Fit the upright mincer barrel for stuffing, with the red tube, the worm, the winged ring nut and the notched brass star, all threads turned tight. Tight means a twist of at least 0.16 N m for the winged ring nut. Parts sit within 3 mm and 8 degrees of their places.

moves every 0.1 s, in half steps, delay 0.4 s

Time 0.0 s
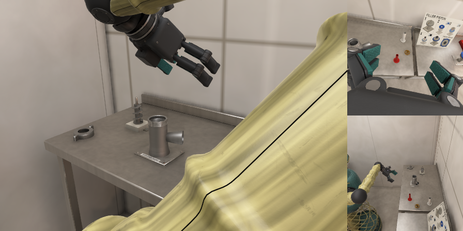C521 R505533407558565550563503422112e560478298

hold
B504500506
B515500521
R498502507 B527501538
B535502550
R496504509 B537502552
R496498499 B533501545
B524501532
B512500516
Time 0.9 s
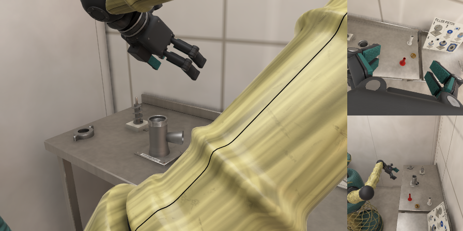C521 R494533428552565556571504430112e561478325

R503498493
hold
R499498496
hold
hold
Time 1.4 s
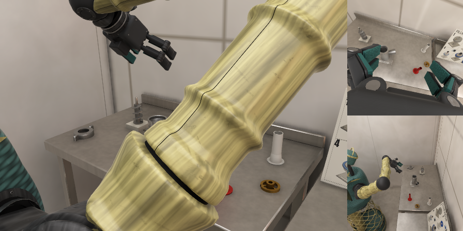C521 R483533445546565560577503437112e559478350

hold
hold
hold
hold
hold
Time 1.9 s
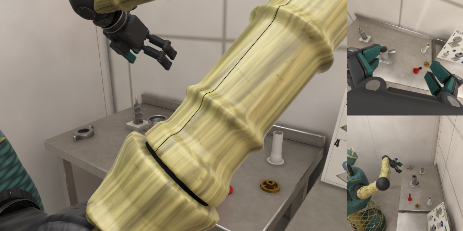C521 R483533445546565560577504437112e559478350

R498498502
R495498509502498500500
R492498517502494500500
R490496526504490499500
R487494536504488499500
R484492545506486499500
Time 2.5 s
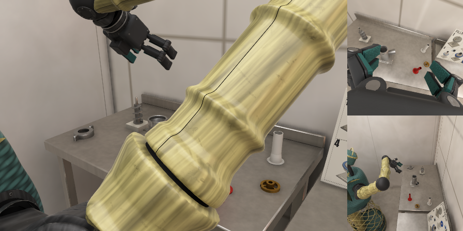C521 R483533445546565560578504437112e559478350

R479488553508482499500
R476486560510478499500e496504515
R473486566512476498500
R470482573514474496500
R467480577513470494500
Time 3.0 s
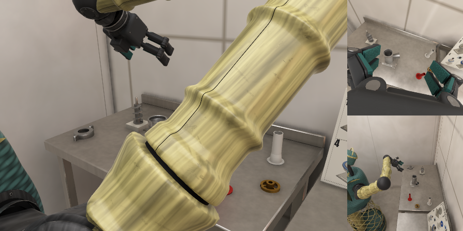C521 R479531455540562568584505446112e558479354

R465478582515468492500
R462474586519466489500
R458474587520462485500
R456474587522460483500e492512531
R456474587523460481500e491514534
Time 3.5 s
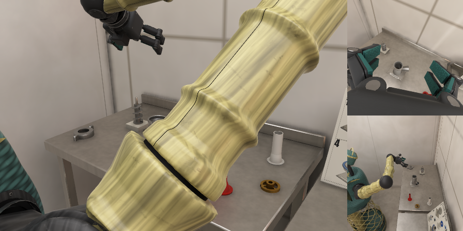C521 R471527475524553581595506468112e556481361

R454474585525458476500e493520537
R451478582525456474500e494526541
R448482576526456470500
R447488570527454466500
R447496566529454464500
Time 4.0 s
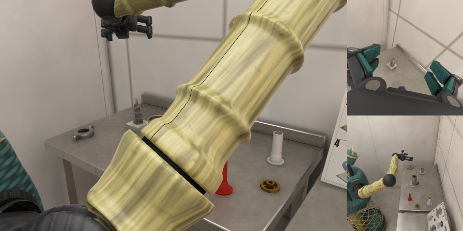C521 R459520499500535593600492503112e553485372

R448506560531454461500
R449518554530454457500
R450526545530454453500
R449536538531452451500
R452544531533452449500
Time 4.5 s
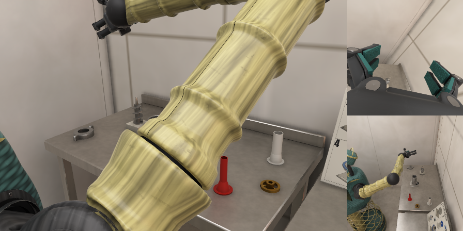C521 R445517520468518593582457537112e549491384

R459548526531456449500
R464550519529460449500
R470550514527462452500e483530537
R476552514524466452500e481526535
R484554516522470453500e476520532
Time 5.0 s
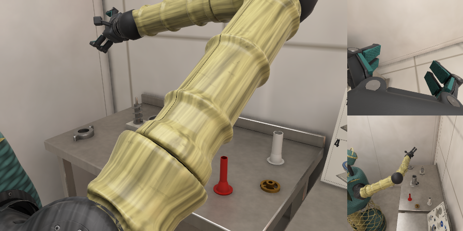C521 R432527531438516577533417544112e544500396

R492554515520474453500e478518527
R496554517518476453500e475516526
R505554520516478453500e475514526
R513558522514480454500e475512524
R519558523512482454500e475512524
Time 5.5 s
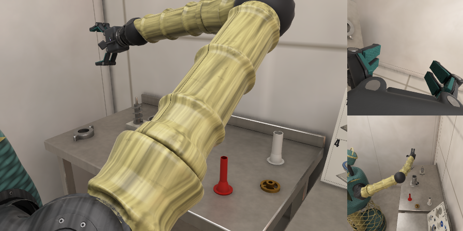C521 R425541536427533559478406525112e538506405

R526554525510484454500e477512521
R532552524510488454500e477512521
R536550525508490454500e477510519
R538544527506490457500e476510518
R540540527507492461500e478510517
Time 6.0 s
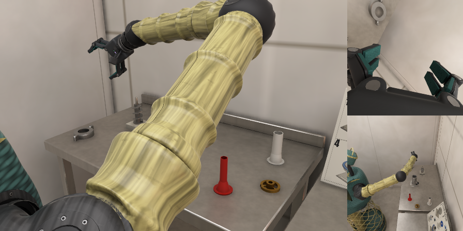C521 R429557541435557551436423503112e532511412

R542538526505494463500e480510515
R544530524505496463500e480508515
R542524522505498465500e482508513
R537522521504498469500e482508513
R535518519502498473500e483504510
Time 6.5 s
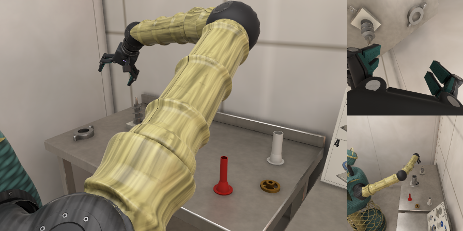C521 R440570549457575550411455491112e527515417

R535514517503500475500e485504510
R530508514501500478500e489506508
R524506511501500482500e489504508
R520506511502500486500e491504505
R517506508500500488500e493504505
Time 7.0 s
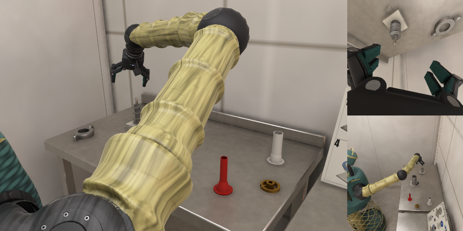C521 R451577555479583552402483487112e523517421

R513502504501500492500e496500503
R507500503501502494500e496502503
Re498502500
R498500500500500500500
hold
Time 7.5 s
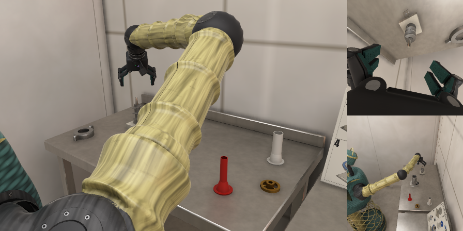C521 R458578558491585552401498486112e521519422

hold
R490512503500500500460
R481528507500500500460
R478548517500500500460
R484560527500500500460
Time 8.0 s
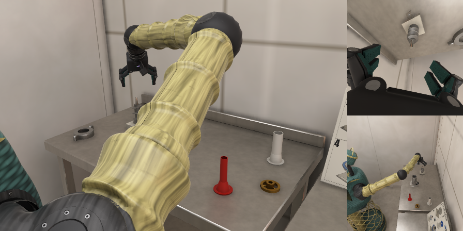C521 R458579558493585553401500487112e520519422

R490560526500500500468e477538523
R495550523e482534519
R496536517e486526514
R498524512e491520509
R499512506
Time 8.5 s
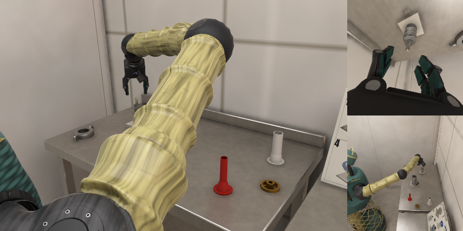C521 R454590563493585552401500487057e514526427

hold
hold
R498498498502500498460
R498500500500500498460
R498500500500500500460
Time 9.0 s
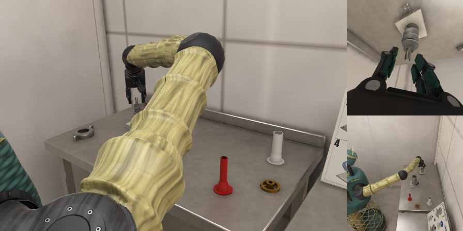C521 R454598566493585552401500487044e512531430

R500500500500500502476
hold
hold
hold
hold
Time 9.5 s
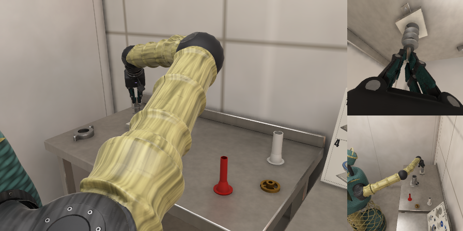C521 R453597566493585553401500486011e512530430

R500486500
R500470500
R500450498
R499440492e503476492
R505438477500504498500e514468484
R515440462500506500500
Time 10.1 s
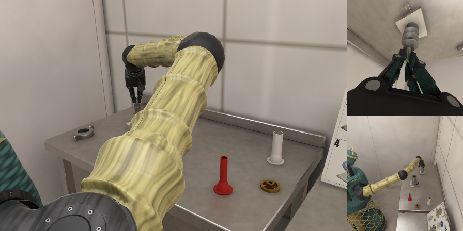C521 R454595567492585552401499487011e512529429

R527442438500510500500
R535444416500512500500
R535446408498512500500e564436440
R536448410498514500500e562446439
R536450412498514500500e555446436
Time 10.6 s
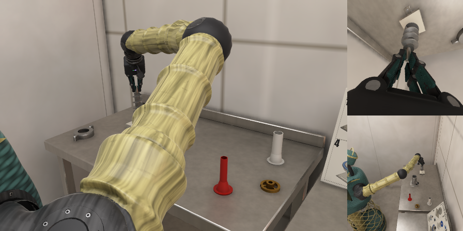C521 R457580558496584553400500491011e518518423

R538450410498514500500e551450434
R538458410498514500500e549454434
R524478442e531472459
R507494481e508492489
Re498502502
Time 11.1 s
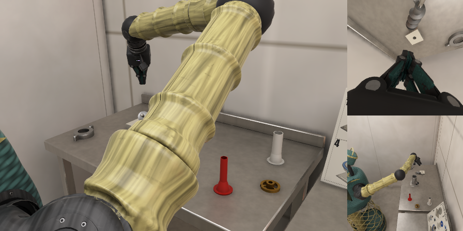C521 R467566534502584555400500504000e535501405

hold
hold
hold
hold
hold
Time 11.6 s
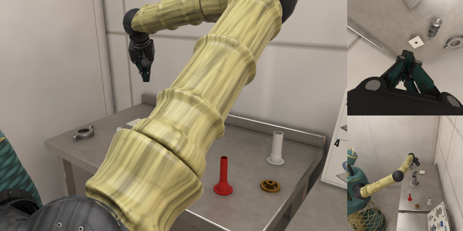C521 R470563527504584554400500507000e539498399

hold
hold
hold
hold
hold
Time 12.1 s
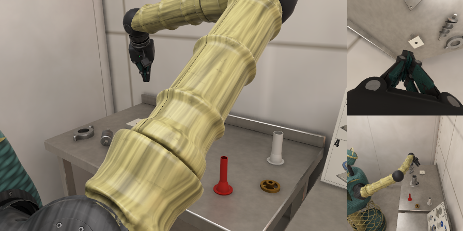C521 R470563526504584554400500508000e539498399

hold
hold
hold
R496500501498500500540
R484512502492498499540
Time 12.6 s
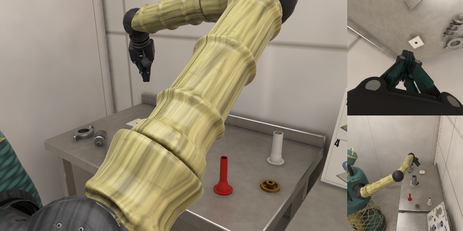C521 R470563526504584554400500508000e539498399

R466528505484498500540
R447548508476496499540
R431560512467494499526e435538568
R423566513462494499500e422550576
R421568513460494500500e412554575
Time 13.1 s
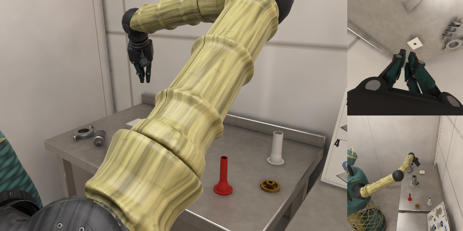C521 R467566527503588548400500507035e536499403

R421568511460492500500e401560575
R421568511462492499500e397568569
R421568513462494499500e388576564
R421568513462494499500e376584562
R425564513464494499500e370590553
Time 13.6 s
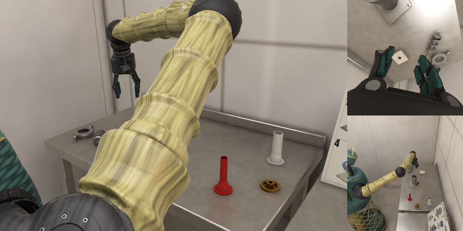C521 R446584530502599514400502500061e513512423

R429562510465494499500e361596542
R439558509471494498500e363596530
R450554505475496497500
R467544499484496498500
R485530494494498499500
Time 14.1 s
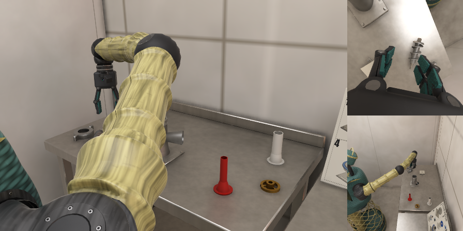C521 R425602533502598478400500493061e478537438

R499514494
R504506497
hold
R498502500
hold
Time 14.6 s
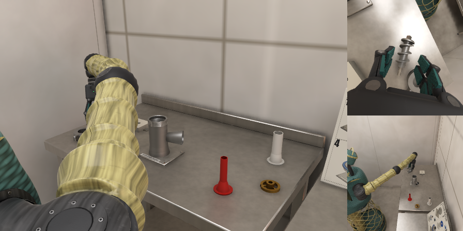C521 R418612533503594465400500491061e459551441

hold
hold
hold
R501518490
R503536481498500500500
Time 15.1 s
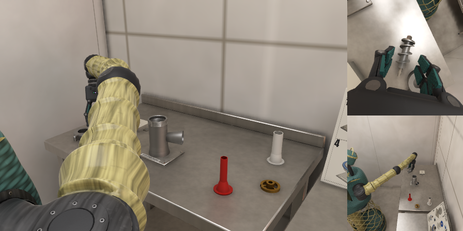C521 R418612533503594466400500491061e460551441

R505546479
R503548481
R500540484
R500526488500500500500
R501514494
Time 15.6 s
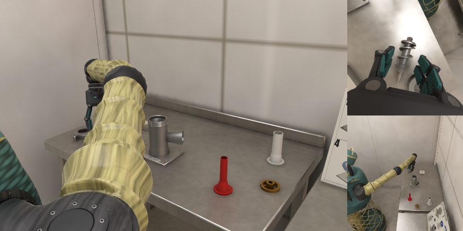C521 R418619530503594465400500491061e466551441

hold
hold
R500498500500500500460
R500498500500500500460
R498500498500500500460
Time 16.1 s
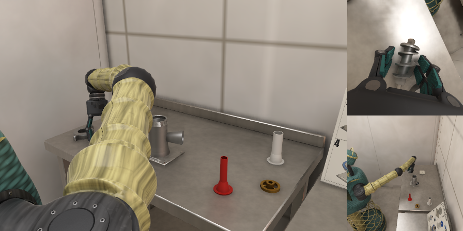C521 R418626527503594465400500491061e470552441

R498500498500500500460
R500500500500500500490
R500500500500500500490
R500500500500500500490
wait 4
R500480500e502498502
R500460502502500500500
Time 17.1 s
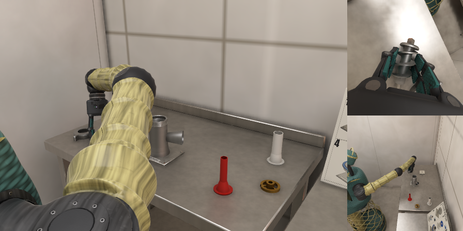C521 R418626527503594465400500491043e470552441

R507450507510504497500
R514450514519508493500
R523462523531514492500
R529474530541516488500
R533480534543518488500e552438483
R531480532542518486500e542444482
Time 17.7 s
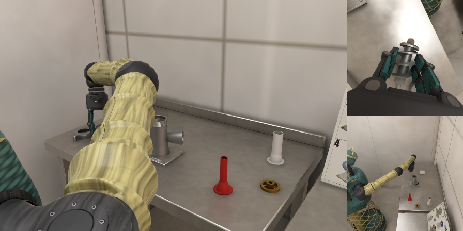C521 R420617529505596472400504494043e474545440

R531480532544518486500e530442482
R531480532544518486500
R531480532544518486500
R533480534544518486500
R533482532544518486500e492456485
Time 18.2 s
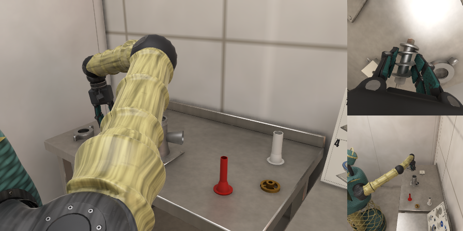C521 R429613539516598510402515514043e485528436

R533482532544518486500
R531482532544518486500
R531480532544518486500
R531484532544518486500e457486498
R533484532542518486500
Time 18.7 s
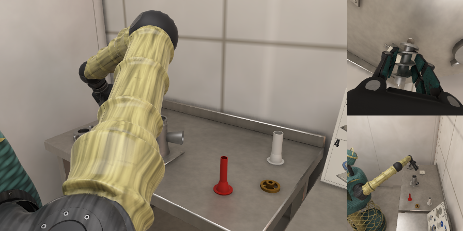C521 R438609548533584544409517537043e484516431

R535488531542518486500
R532486530544518484500
R526494525538516486500
R519504522531514490500e464538515
R512512512519508493500
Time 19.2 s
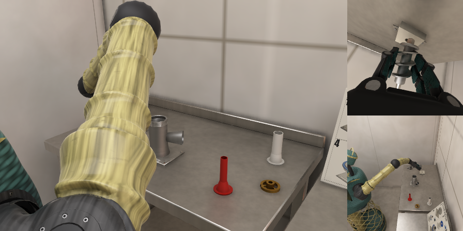C521 R448606557552555565419508557043e472512431

R505514503510502497500
R500508498
R498502498
hold
R500498500
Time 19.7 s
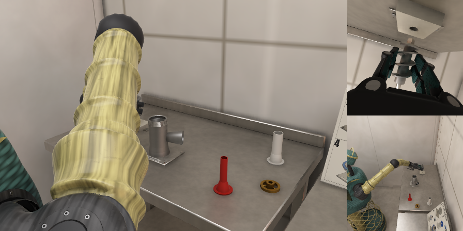C521 R452608562562535571425500566043e464519433

hold
hold
hold
hold
R500494498
hold
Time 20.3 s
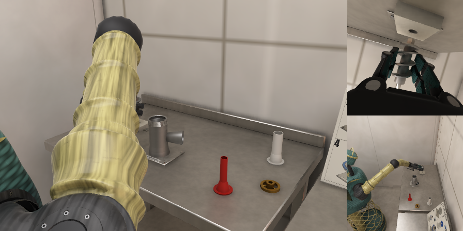C521 R452609562562535571425500566043e464520434

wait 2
R500506498500500498500
R502514500
R500516500
R498512500
R498512498
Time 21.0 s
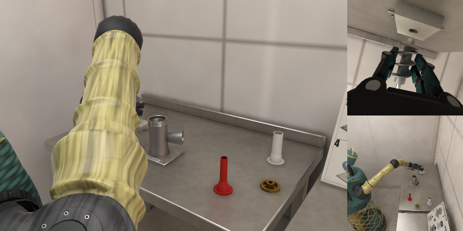C521 R452609562562535571425500566043e463520434

R500512498
R500514498
R500512498
R500506498
hold
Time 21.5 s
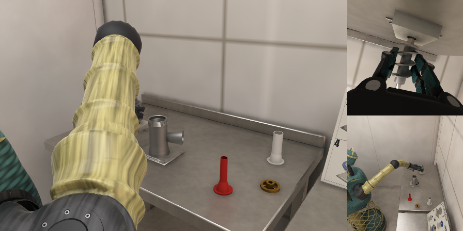C521 R452614562562535571425500566043e463523435

hold
R500498498500500500522
hold
R498498500
R498502500
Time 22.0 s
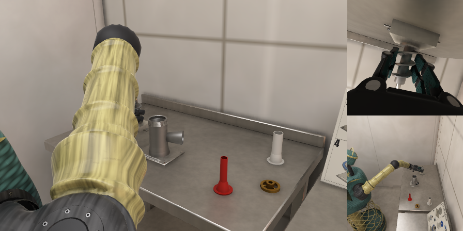C521 R453616562562534571425500566043e462525435

hold
hold
hold
R488490488
R476478473e499472490
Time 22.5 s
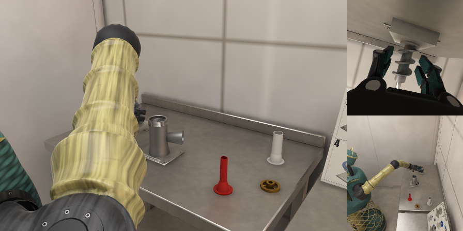C521 R452616562562534571425500566065e462525435

R464460457500498500500e497452482
R461448451496494501480e500434474
R479444469484478502500e534420467
R503442492472460504500e578416463
R519444503469452506500
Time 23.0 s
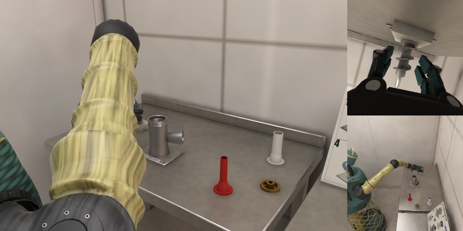C521 R448612557561534571424500565065e461519433

R521446507469450506500
R520450509469450506500
R519452507471454506500e576458465
R519456507475458506500e563472471
R515458506478462505500
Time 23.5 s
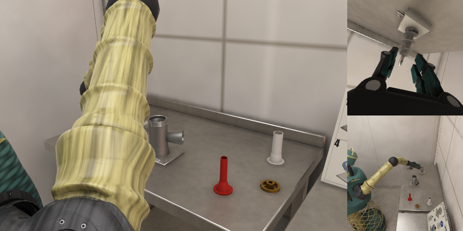C521 R448597553534553578407509535045e480499423

R513464506478466505500
R517464508478466505500
R519466505478466505500
R517464506478464505500
R514476510480466505500
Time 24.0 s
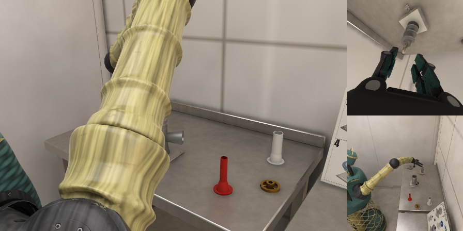C521 R452585555504572569401509496045e500495417

R512494514482470505500
R506508513488478504500
R501514510494490501500
R499510506
R496504503
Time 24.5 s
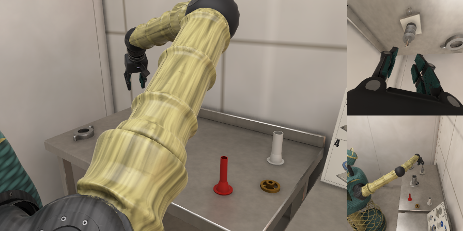C521 R456579557482584552407502464045e518511420

hold
R500502500
hold
hold
hold
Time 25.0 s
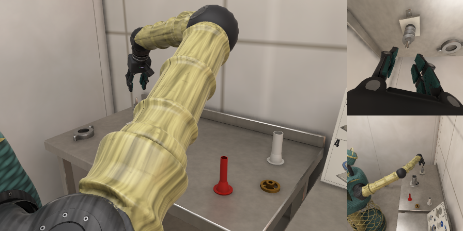C521 R456581558479585548408500460045e518515422

hold
Re510512501
Re519528503
Re523538505
Re523546507
Re521546507
Re519546505
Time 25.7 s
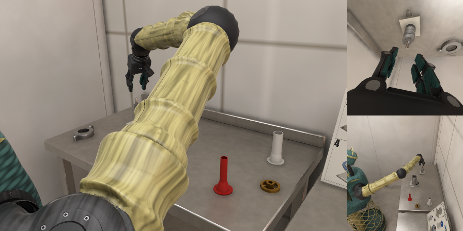C521 R456581558479585548408500460045e520518422

Re517546506
Re515546506
R502500500
hold
hold
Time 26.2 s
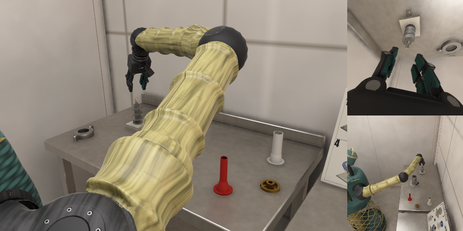C521 R456581558479585548408500460045e525531424

hold
R498500500
R498502502
R495512507
R492524511
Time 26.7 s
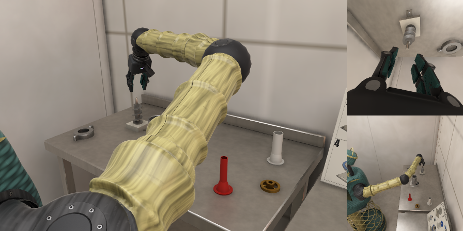C521 R456581558479585549408500460045e527534425

R489542520
R487552524
R487550524e478536517
R489538520
R494530513
